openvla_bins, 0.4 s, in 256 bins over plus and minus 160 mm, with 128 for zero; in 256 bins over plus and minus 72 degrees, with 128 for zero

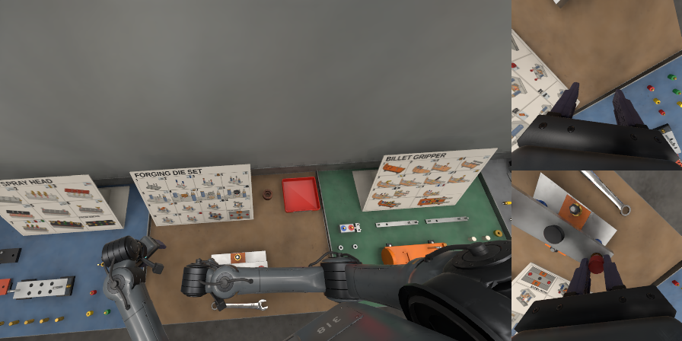R -150 353 767, 0 36 93, -66 70 -27, 27. L -360 293 795, 0 36 93, -65 70 -27, 63. Base. Head -29 69. Camera 995, 0 -36 -93

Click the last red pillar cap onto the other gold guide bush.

128 128 127 128 128 128 99 128 128 128 128 128 128 169 128 128 128 128 128
